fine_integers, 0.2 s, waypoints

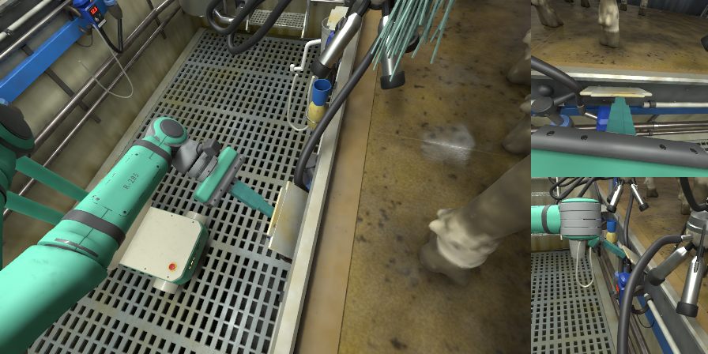R 608 73 1037, 81 -13 -57, -16 -99 0, 0. Camera 691 -105 1571, -20 43 -88, 95 29 -7
60762,7277,103693,27052,-2105,14238,0

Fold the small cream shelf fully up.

64389,7274,106759,27233,-2122,13966,0
